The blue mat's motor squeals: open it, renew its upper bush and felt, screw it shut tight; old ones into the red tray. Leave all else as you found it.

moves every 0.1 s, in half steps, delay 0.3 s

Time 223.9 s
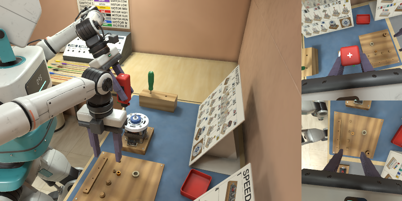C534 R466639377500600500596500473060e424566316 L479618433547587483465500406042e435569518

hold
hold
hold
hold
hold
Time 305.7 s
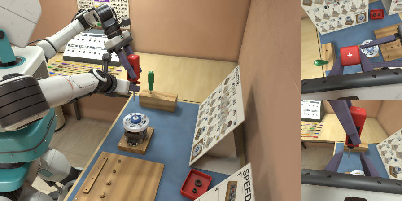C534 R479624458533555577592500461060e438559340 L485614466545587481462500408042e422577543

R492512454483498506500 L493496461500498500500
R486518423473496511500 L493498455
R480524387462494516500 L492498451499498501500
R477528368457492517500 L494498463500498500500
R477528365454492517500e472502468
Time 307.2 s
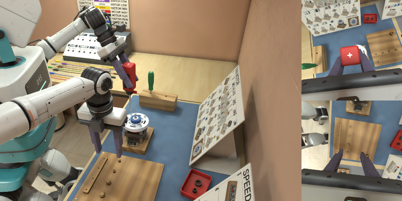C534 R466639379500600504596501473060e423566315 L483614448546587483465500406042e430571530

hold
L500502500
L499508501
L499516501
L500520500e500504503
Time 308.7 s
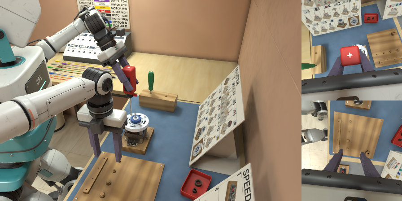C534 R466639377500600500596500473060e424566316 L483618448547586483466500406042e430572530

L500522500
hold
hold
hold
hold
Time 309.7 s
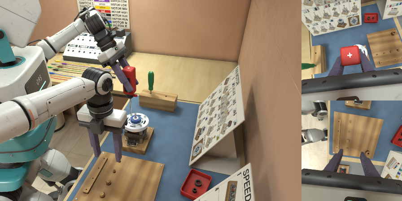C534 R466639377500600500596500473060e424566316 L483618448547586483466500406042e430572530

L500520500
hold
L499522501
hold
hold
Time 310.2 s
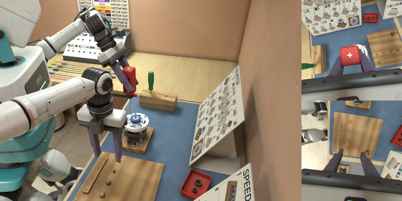C534 R466639377500600500596500473060e424566316 L483618448547586483466500406042e430573530

hold
hold
hold
hold
hold
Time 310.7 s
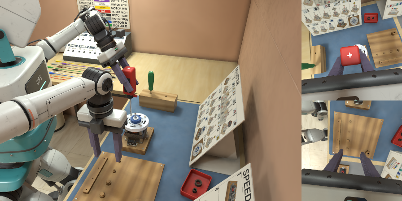C534 R466639377500600500596500473060e424566316 L483619448547586483466500406042e430573531

hold
hold
hold
hold
hold
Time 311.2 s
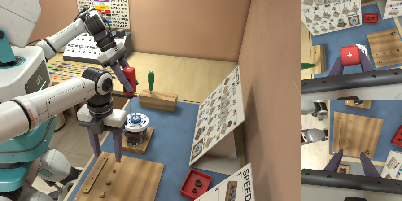C534 R466639377500600500596500473060e424566316 L483619448548586483467500406042e430573531

hold
hold
hold
hold
L500512500502498504500
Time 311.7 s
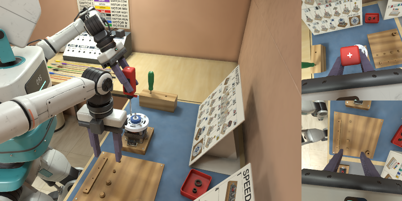C534 R466639377500600500596500473060e424566316 L483619448548586484468500405042e430572530

L500504503502492504500
L500488503500492503500
L497472500500494503500
L494468494
L490480485500502500500
L485490464501508499500
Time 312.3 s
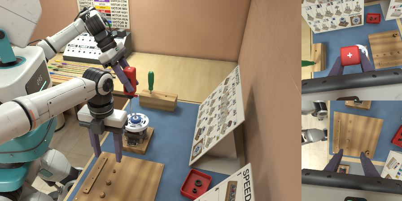C534 R467640377500600500596500473060e424566316 L483618448547587486472500404042e430572529

L482496444500514500500
R499502499 L500498434500510500500
L524500434e523490441
L546500449e519494449
L553498468499502499500
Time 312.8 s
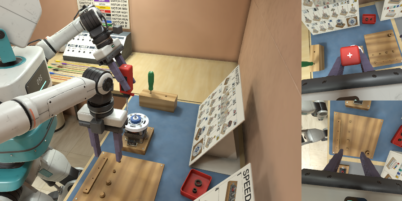C534 R467639378500600500596500473060e424566316 L480614441546587484467500405042e432569523

L549498486
L538498498
L520498502
hold
hold
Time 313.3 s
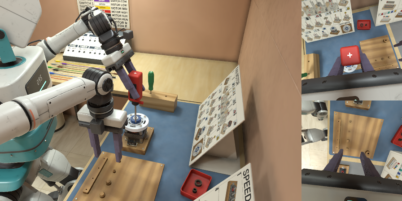C534 R467639377500600500596500473060e424566316 L491614429545588483465500406042e438569511

hold
L500502500499500499500
L500508497
L500516500500500497500
L500522500
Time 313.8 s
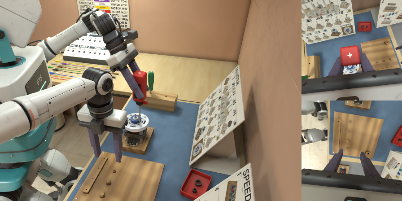C534 R466639377500600500596500473060e424566316 L494614429546587483465500406042e438569510

L497522500
L500518500
L500518500
L500520500500500503500
hold
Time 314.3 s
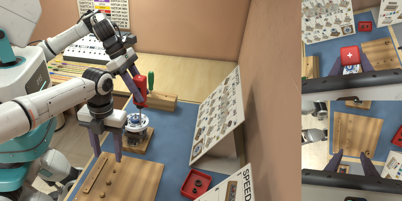C534 R466639377500600500596500473060e424566316 L494618429547586482465500406042e439571511

hold
hold
hold
hold
hold
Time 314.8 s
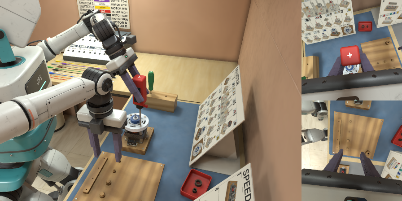C534 R466639377500600500596500473060e424566316 L494618429547586482466500406042e439571512

hold
hold
L500520500
hold
hold
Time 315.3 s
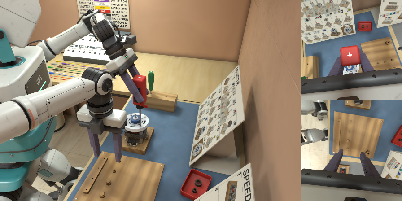C534 R466639377500600500596500473060e424566316 L494618429547586482466500406042e439571512

hold
hold
hold
L501520499
hold
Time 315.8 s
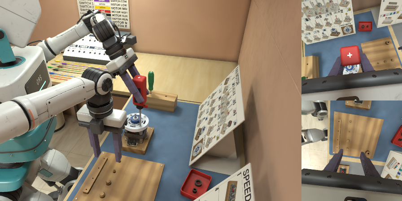C534 R466639377500600500596500473060e424566316 L494618429547586482466500406042e439571512

hold
L499520499
hold
hold
hold
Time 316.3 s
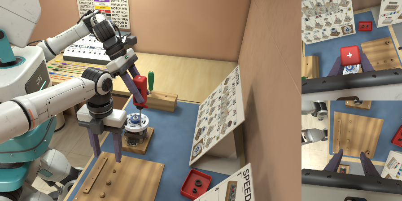C534 R466639377500600500596500473060e424566316 L494618429547586482466500406042e439572511

hold
L500520500
hold
hold
L501520499500502503500
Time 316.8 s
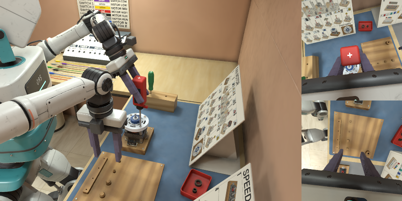C534 R466639377500600500596500473060e424566316 L494619429548586483466500406042e439572511

hold
hold
hold
hold
hold
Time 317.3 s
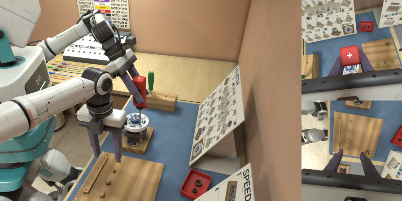C534 R466639377500600500596500473060e424566316 L494619429548586484469500405042e439571511

hold
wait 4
L499512499501500501500
L500504500501494501500
L500488500499492501500
L497470500499494501500e493480493
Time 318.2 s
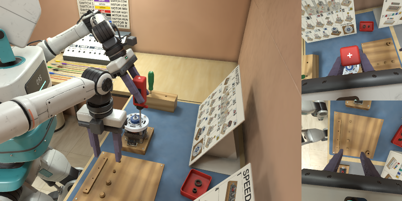C534 R466639377500600500596500473060e424566316 L494619429548586484469500405042e439571511

L489468503
L478482506500502500500
L456494511500508500500
L438496516500510500500
L441496515500508500500
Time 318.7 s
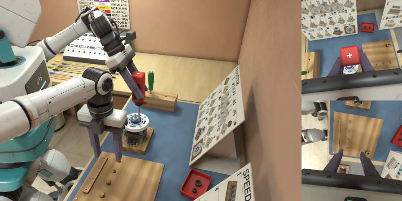C534 R466639377500600500596500473060e424566316 L492614430548587486473500404042e438568509

L456500511501508501500
L478504506
L493510502
L500516500e500502503
L500522500e500504503
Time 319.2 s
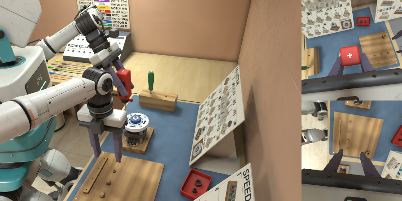C534 R466639377500600500596500473060e424566316 L479614433547587483465500406042e435567517

L500522500e502506504
L497520500
L499520499499500501500
hold
hold
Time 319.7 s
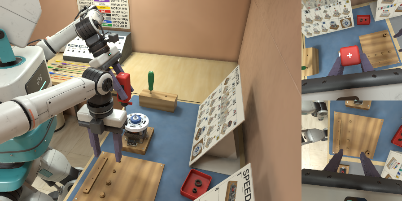C534 R466639377500600500596500473060e424566316 L479618433547586483466500406042e435568518

hold
L500520500
hold
hold
hold
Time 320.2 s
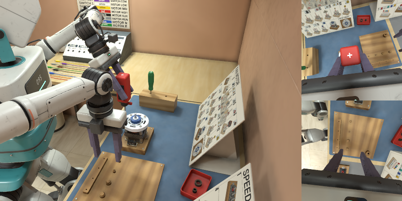C534 R466639377500600500596500473060e424566316 L479618433548586483466500406042e435568518

L500520497
hold
L500520500
L500520500
hold
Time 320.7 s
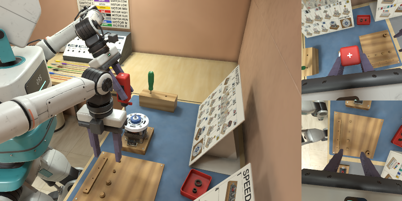C534 R466639377500600500596500473060e424566316 L479618433548586483466500406042e435568518

hold
L500520497
hold
L500520500
L500520500
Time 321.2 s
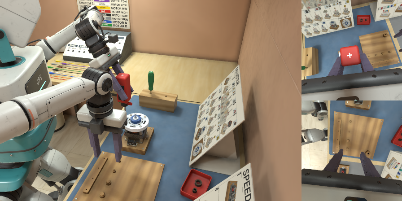C534 R466639377500600500596500473060e424566316 L479618433548586483466500406042e435569519

hold
hold
L500520497
hold
L499520499
